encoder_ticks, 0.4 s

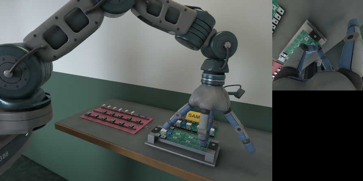R joints -6 -2 43 76 7 63 125, 685 54 67, -4 -6 -100, -56 -83 7, 2, tips 0 -10 157, 115 0 146, 0 11 157, -115 0 146. Torso joints 558. Base. Camera 455 -417 341, 6 96 -27, 100 -6 3
1982,2030,2540,2911,2125,2770,3474,2,0,-10,157,115,0,146,0,11,157,-115,0,146,558,0,0,2048

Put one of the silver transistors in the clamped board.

1982,2031,2548,2916,2122,2757,3474,0,0,-9,157,116,0,145,0,7,156,-115,0,145,558,0,0,2048
